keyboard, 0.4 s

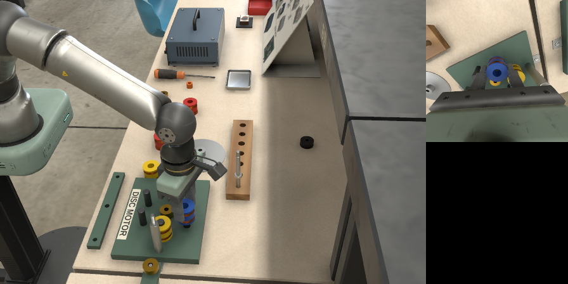R -88 707 642, 0 100 0, -43 0 -90, 41. Camera 782, -3 64 77, 100 4 0

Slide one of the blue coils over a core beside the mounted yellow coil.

> f9 x10
